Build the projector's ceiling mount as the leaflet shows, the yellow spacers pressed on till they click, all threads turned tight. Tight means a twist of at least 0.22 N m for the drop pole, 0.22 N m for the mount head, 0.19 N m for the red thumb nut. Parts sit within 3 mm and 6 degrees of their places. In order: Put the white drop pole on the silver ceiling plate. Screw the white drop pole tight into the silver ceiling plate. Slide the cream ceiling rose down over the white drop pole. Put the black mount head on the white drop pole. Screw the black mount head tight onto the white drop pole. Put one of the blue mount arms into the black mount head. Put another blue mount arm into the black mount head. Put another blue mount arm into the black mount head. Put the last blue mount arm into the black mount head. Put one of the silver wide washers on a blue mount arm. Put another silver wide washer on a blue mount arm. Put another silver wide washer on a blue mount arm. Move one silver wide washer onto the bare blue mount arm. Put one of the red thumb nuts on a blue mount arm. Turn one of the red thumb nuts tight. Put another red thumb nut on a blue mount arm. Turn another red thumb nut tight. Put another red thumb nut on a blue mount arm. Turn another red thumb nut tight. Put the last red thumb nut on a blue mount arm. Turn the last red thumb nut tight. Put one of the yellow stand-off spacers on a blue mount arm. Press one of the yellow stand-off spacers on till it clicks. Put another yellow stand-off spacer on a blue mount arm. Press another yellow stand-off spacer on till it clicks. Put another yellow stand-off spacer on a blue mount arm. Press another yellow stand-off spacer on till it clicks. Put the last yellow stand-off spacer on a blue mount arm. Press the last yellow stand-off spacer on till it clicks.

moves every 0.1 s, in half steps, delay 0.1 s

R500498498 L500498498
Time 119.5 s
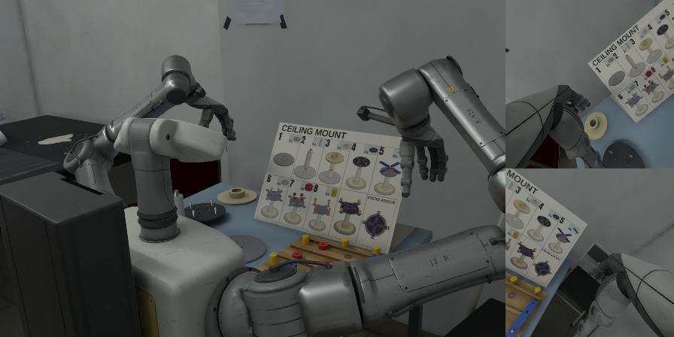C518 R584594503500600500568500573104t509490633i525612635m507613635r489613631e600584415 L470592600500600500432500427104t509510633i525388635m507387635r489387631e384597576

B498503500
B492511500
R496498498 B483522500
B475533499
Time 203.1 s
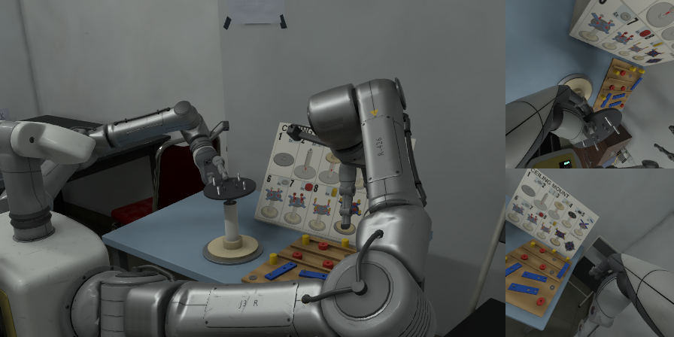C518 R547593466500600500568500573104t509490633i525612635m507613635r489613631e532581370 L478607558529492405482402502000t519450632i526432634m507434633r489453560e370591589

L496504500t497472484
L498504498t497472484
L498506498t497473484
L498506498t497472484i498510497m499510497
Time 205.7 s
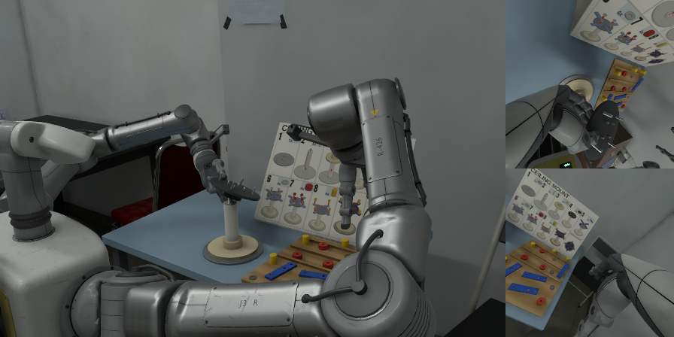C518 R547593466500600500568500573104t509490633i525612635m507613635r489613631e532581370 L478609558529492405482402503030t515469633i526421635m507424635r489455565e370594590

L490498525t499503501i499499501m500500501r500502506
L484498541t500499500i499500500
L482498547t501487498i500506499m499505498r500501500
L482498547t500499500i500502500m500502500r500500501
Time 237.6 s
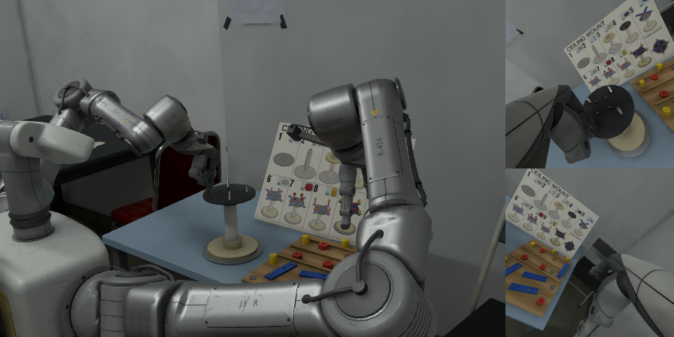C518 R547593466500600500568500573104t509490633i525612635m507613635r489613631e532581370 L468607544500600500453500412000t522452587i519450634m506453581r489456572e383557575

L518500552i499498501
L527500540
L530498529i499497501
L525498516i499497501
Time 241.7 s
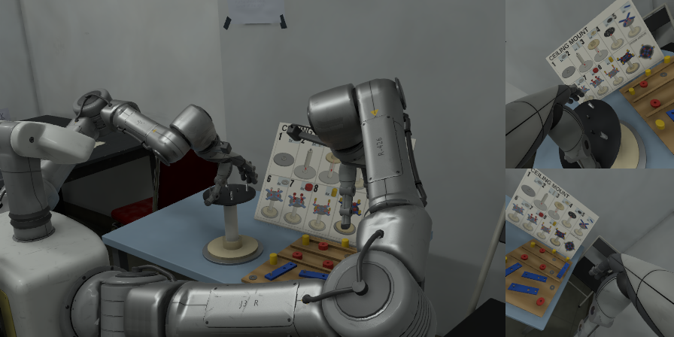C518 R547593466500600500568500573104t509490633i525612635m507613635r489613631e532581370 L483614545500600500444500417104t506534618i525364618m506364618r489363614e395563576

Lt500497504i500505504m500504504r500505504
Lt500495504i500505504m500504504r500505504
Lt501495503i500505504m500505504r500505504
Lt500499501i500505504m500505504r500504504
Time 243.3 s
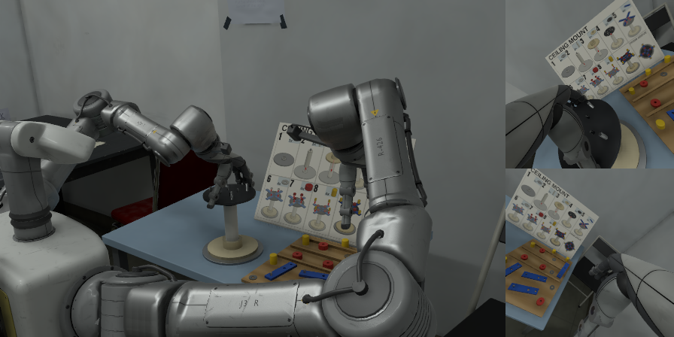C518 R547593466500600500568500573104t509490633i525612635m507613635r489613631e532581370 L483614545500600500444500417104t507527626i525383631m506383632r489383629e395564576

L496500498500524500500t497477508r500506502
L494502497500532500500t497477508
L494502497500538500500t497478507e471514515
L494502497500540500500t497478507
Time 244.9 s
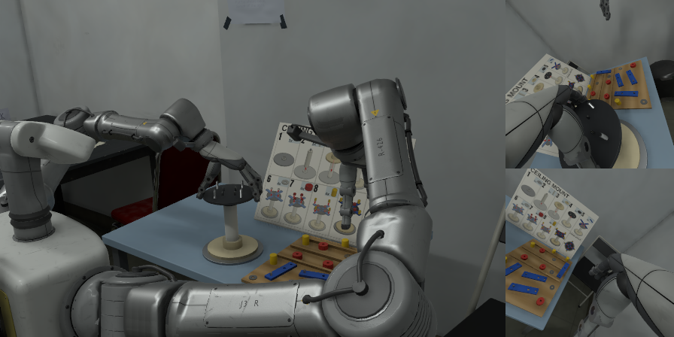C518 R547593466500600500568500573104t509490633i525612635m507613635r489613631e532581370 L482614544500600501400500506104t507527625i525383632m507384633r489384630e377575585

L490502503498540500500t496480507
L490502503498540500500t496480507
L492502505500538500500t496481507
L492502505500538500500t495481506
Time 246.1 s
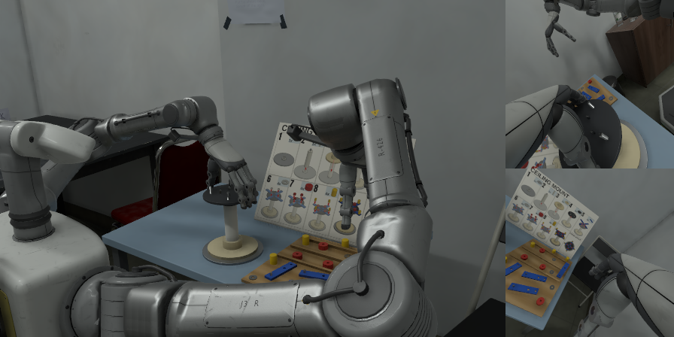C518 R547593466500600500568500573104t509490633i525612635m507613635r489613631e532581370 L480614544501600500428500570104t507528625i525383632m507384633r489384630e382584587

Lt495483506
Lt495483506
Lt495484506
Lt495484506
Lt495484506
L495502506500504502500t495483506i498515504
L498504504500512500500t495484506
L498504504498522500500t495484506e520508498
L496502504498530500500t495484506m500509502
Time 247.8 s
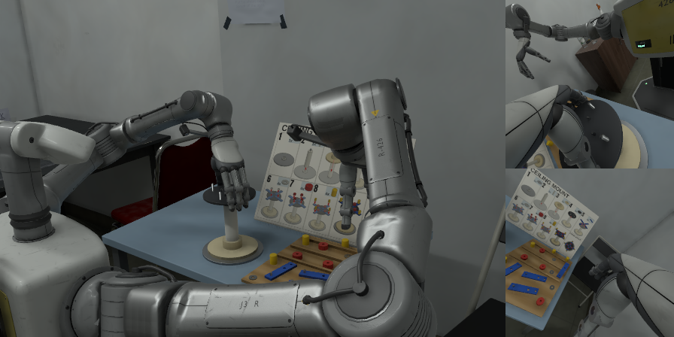C518 R547593466500600500568500573104t509490633i525612635m507613635r489613631e532581370 L479614544501600501459500591104t507528625i525385633m507385634r490385630e392588585

L498500502t495483506
Lt495484506
Lt495484506
L498500502500508500500t495484506
L496500502500516500500t495483506
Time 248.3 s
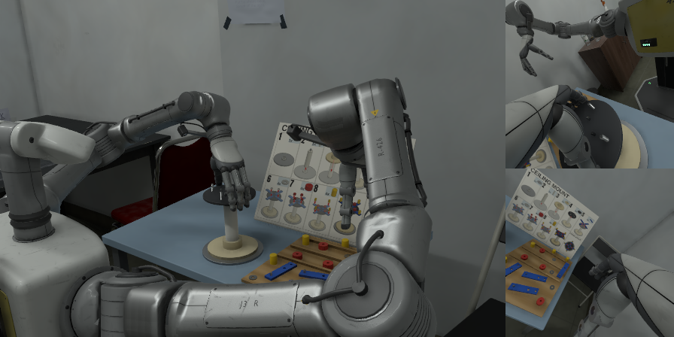C518 R547593466500600500568500573104t509490633i525612635m507613635r489613631e532581370 L479614544501600501459500591104t507528625i525385633m507386634r489385630e391588586

L496502502498524500500t495483506
L496502504498528500500t495483506
L496500504500532500500t495484506
L496502502500530498500t495484506e527504492
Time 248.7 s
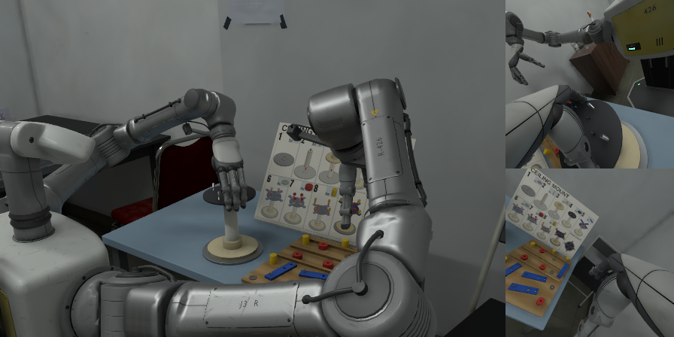C518 R547593466500600500568500573104t509490633i525612635m507613635r489613631e532581370 L479614544500600500475500597104t507528625i525384632m506385634r489385630e394589585

L496502502500528498500t495484506
L496502502500522500500t495483506i498513503
Lt495483506
L498502502t495483506
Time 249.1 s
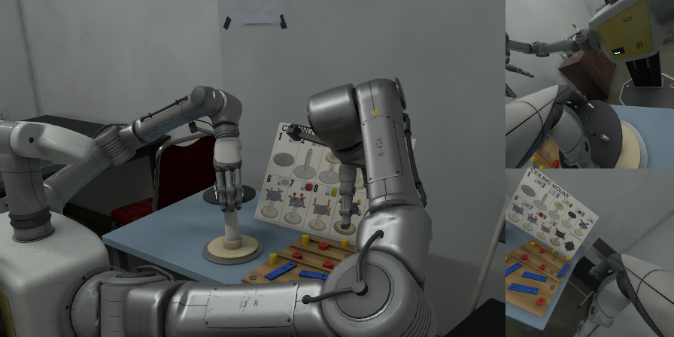C518 R547593466500600500568500573104t509490633i525612635m507613635r489613631e532581370 L479614544501600501490499600104t507528625i524384632m506386634r488385630e398590583

L498498500500500500500t495484506r502505501
Lt495484506
Lt494484506
Lt494483506
Lt494482506m501509501
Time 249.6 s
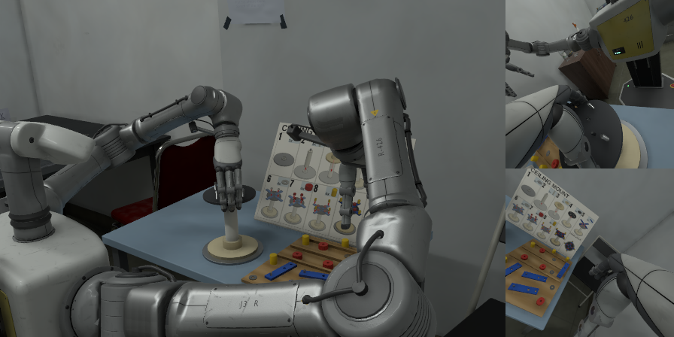C518 R547593466500600500568500573104t509490633i525612635m507613635r489613631e532581370 L479614545501600501489499599104t507527625i524384632m506385634r489385630e398589583

Lt495486505i499510503m501507501r501504501
Lt498495502i500504502m500503501r500502500
L496498500t500501499i500501500m499500500r500500499
Lt500502499i500501500m500500499
Lt500501499i500500499m500500499r501499500
Lt500501497m501499499r501499500
Lt500503495i500498498m501498498r500497499
Lt499510490i500492494m501492495r500494496
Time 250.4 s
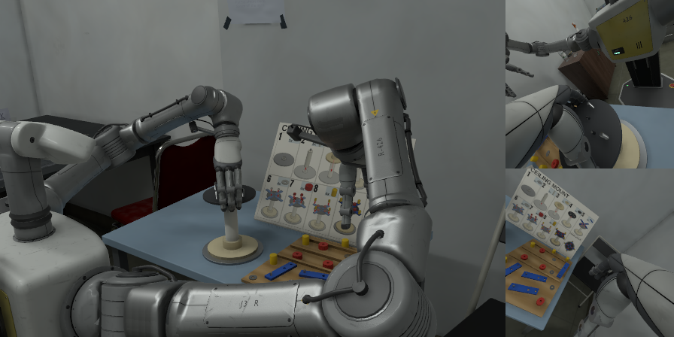C518 R547593466500600500568500573104t509490633i525612635m507613635r489613631e532581370 L479614545501600501490499599104t507528625i525381630m506382632r489382629e398589583

Lt499510488i500483486m501488490r500483487
Lt500506493i500484488m500485488r500483487
L498498502t499505497i500491494m500488491
Lr500496496
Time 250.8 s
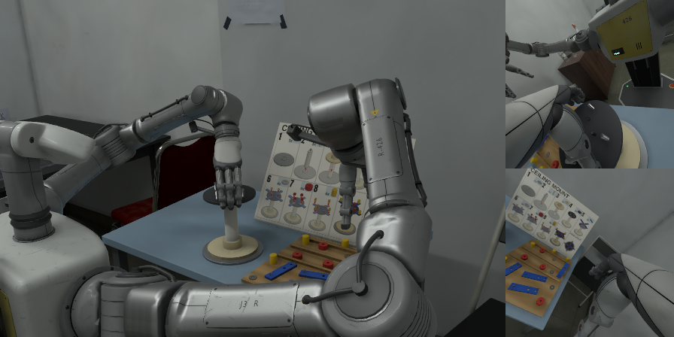C518 R547593466500600500568500573104t509490633i525612635m507613635r489613631e532581370 L479614545501600501490499600104t506536617i525364617m507366620r488364615e399589583

hold
Lt500500499
Lt500499501r500499500
Lt500498502
Lt500497502
L496496500
L496480500
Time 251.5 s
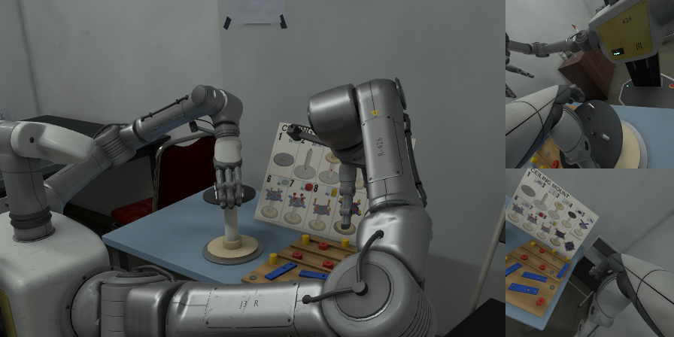C518 R547593466500600500568500573104t509490633i525612635m507613635r489613631e532581370 L479614545501600501490499600104t506536617i525364618m507363618r488362614e399589583

L496460502
L481444512
L462440527
L434450548e447478511
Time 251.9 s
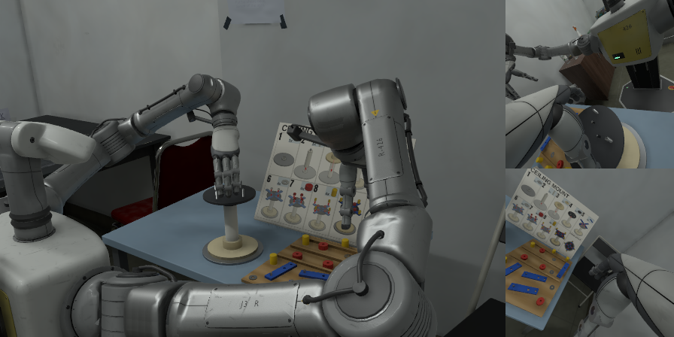C518 R547593466500600500568500573104t509490633i525612635m507613635r489613631e532581370 L475604547501600501490499600104t506535618i525364618m507363618r488362614e396585583

L410462566500498500500e424486517
L397472577500488500500e402492519
L395476579500472500500e386498518
L395480579498448502500e365494510
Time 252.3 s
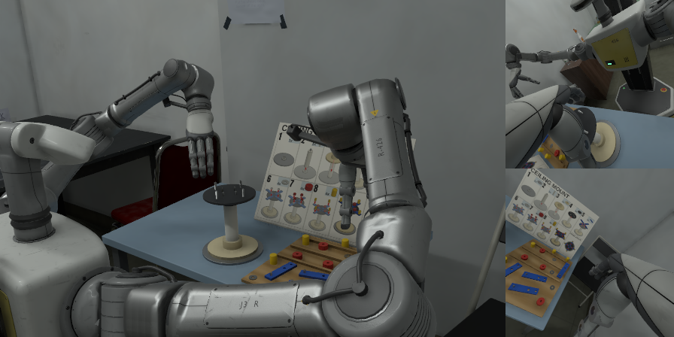C518 R547593466500600500568500573104t509490633i525612635m507613635r489613631e532581370 L459598560502600501485500599104t506535618i525364618m507363618r488362614e383583586

L395482579498426502500e346488496
L395484579498414502500e335484479
L393486579500408502500
L395490579500414502500
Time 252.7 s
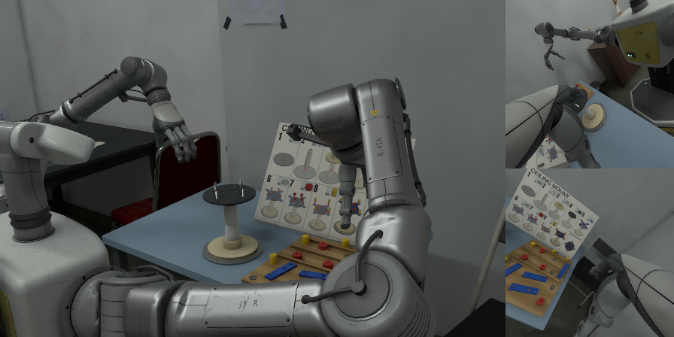C518 R547593466500600500568500573104t509490633i525612635m507613635r489613631e532581370 L438595577501600500436501577104t506535618i525364618m507363618r488362614e351580586

L395492577500424500500
L397494579500448500500
L397498577500474500500
L403500574
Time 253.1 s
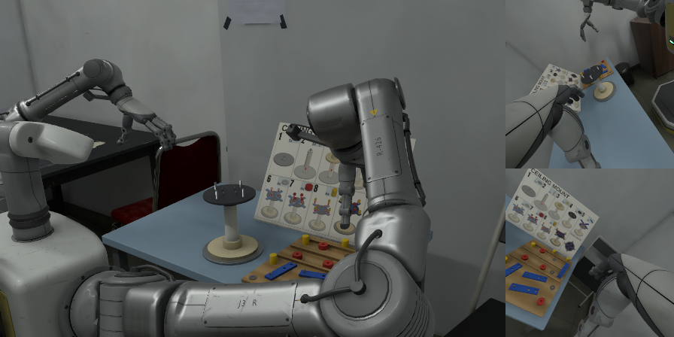C518 R547593466500600500568500573104t509490633i525612635m507613635r489613631e532581370 L416593593501600499408501539104t506535618i525364618m507363618r488362614e323578576

L412500567
L431498552
L451498536
L474498518502500502500
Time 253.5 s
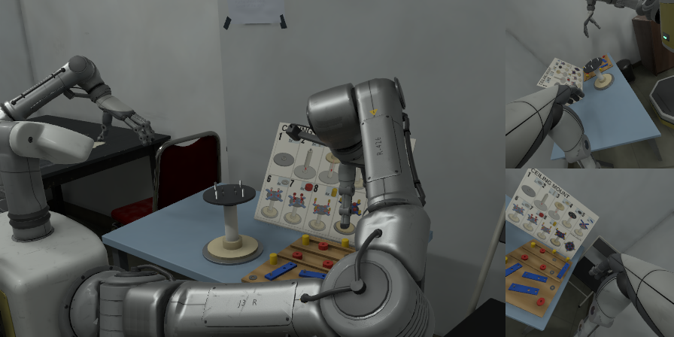C518 R547593466500600500568500573104t509490633i525612635m507613635r489613631e532581370 L399594606501600499407501538104t506535617i525364618m507363618r488362614e315579571

hold
hold
hold
hold
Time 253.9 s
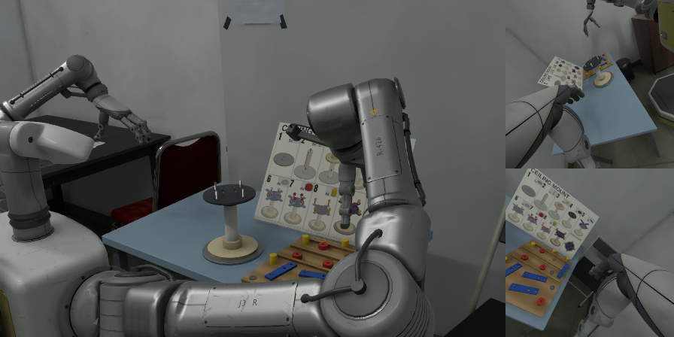C518 R547593466500600500568500573104t509490633i525612635m507613635r489613631e532581370 L397594608500600500407500537104t506535618i525364618m507363618r488362614e315579571

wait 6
L500498498
hold
L500498496
hold
hold
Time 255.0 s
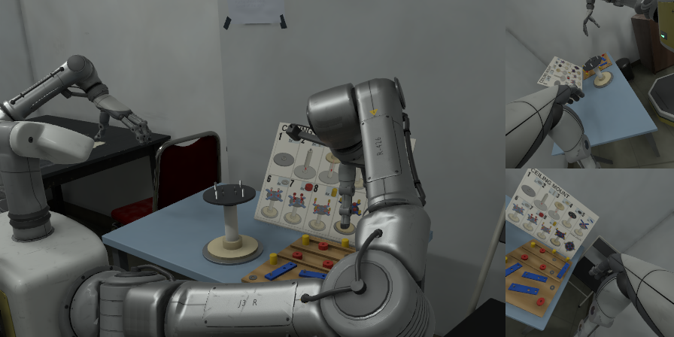C518 R547593466500600500568500573104t509490633i525612635m507613635r489613631e532581370 L398594608500600500407500537104t506535618i525364618m507363618r488362614e315579571

hold
Ri499500500m500495500r500499500
Ri496500500m499469495r499481501
Ri494500500m499443473r499449488
Ri493500499m500447455r500435456
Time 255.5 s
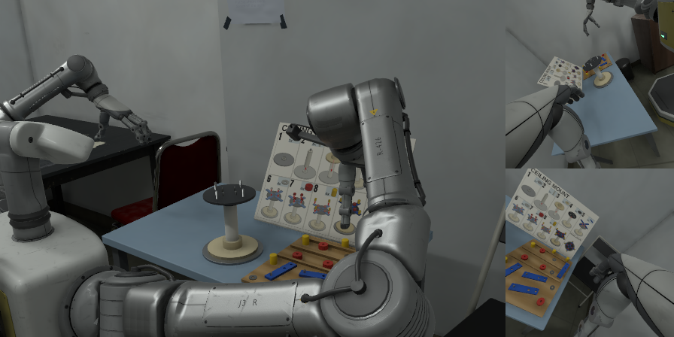C518 R547593466500600500568500573095t509490633i522612635m506589632r488599632e532581370 L398594608500600500407500537104t506535618i525364618m507363618r488362614e315579571

Rm500472455r501456447
Rm501492478r502485461
Ri499504499
Rm501499496r501500494
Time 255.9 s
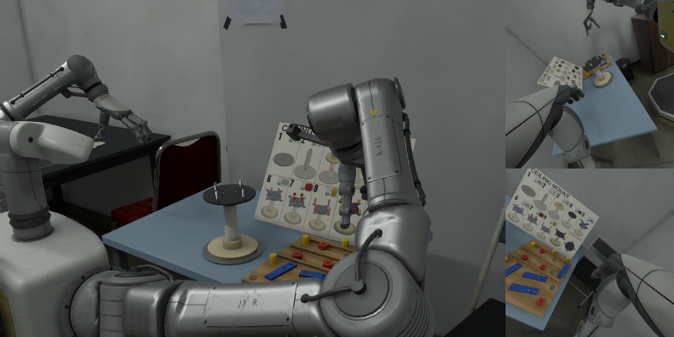C518 R547593466500600500568500573072t509490633i516609635m506547585r489542576e532581370 L398594608500600500407500537104t506535618i525364618m507363618r488362614e315579571

Rr500501495
R496498500m500500496
R492500503504498504500
R485500511507496509500
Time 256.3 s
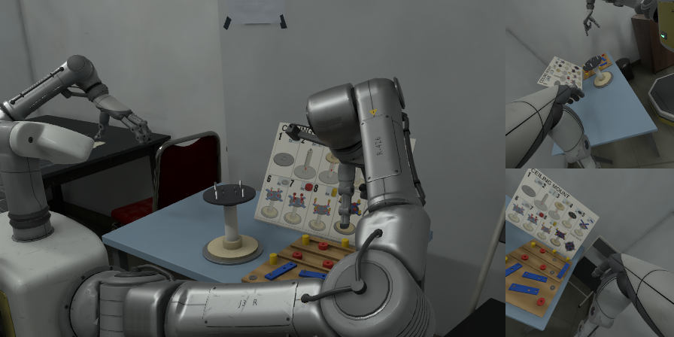C518 R546593466500600500568500573074t509490633i516612634m507547580r490543571e532581370 L398594607500600500407500537104t506535618i525364618m507363618r488362614e315579571

R478500518511494515500
R469498527512492521500e505502508
R463494533518492528500
R456488538521492534500
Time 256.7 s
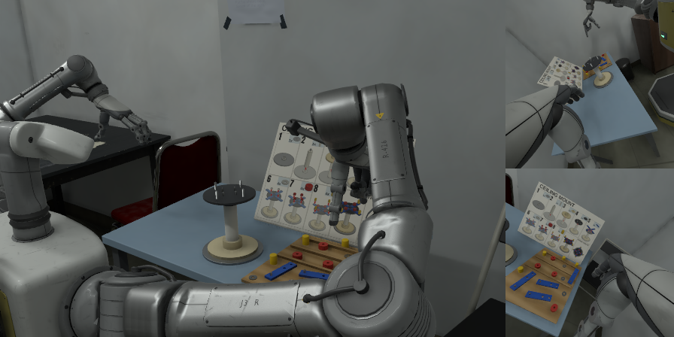C518 R540592473485598509564503577074t509490633i516612634m507547580r489543571e533582371 L398594608500600500407500537104t506535618i525364618m507363618r488362614e315579571

R450480542527492540500e507510509
R450470546530492547500e505508507
R450458548533494555500e507510507 Le502494498
R456444548535498561500e509514511
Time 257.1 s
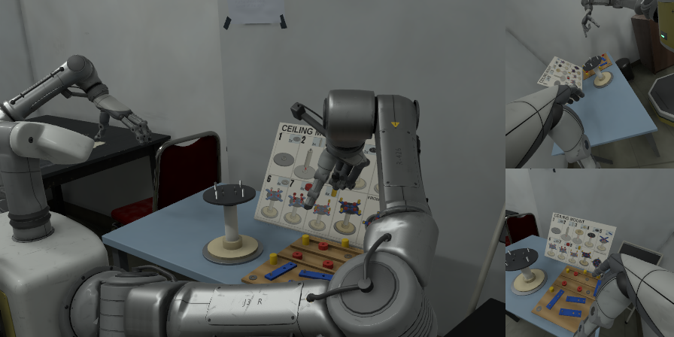C518 R528586483454585526558507581074t509490633i516612634m507547580r489543571e534584373 L398594608500600500407500537104t506535618i525364618m507363618r488362614e315578570

R466430549536502569500e511516513
R484414547538508576500e509516509
R508404545539514582500e509518509
R539398542538518590500e509520509
